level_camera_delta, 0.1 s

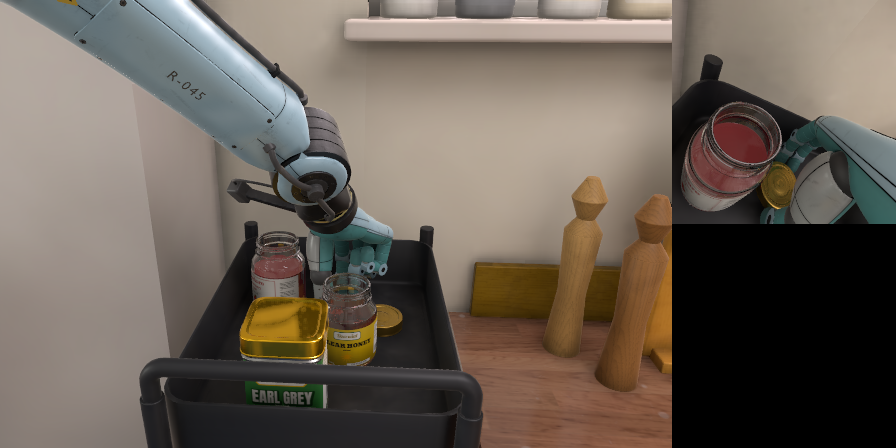R 4 368 629, 0 100 0, 40 0 92, 56, tips 18 17 148, 29 92 149, 7 90 149, -12 51 67, -26 49 60. Camera 1069, 0 38 92, 100 0 0

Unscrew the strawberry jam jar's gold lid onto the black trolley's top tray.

R499501500500500500500t501501500i500501500m500500500r500500500l501499501
